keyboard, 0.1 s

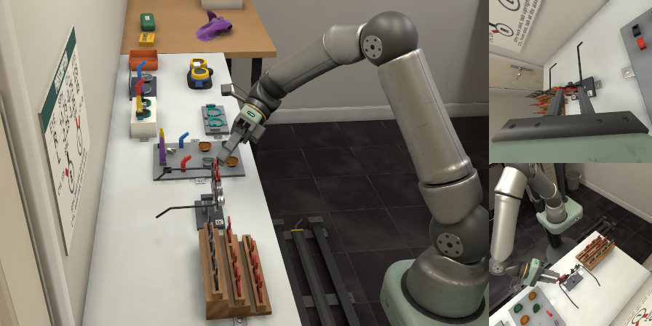R -29 652 1026, -53 55 -64, -9 72 69, 28. Camera 766, 2 54 84, 100 -3 0

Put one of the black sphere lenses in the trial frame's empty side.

> d4 r4 w1
